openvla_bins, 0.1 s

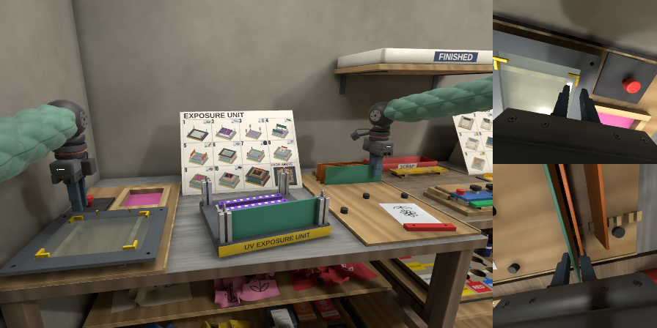R 473 28 991, 0 96 28, -16 -28 95, 18. L -412 99 663, -1 96 28, -17 -27 95, 20. Base. Camera 353, 0 -96 -28

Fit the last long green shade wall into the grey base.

128 128 128 128 128 128 43 128 128 128 128 128 128 47 128 128 128
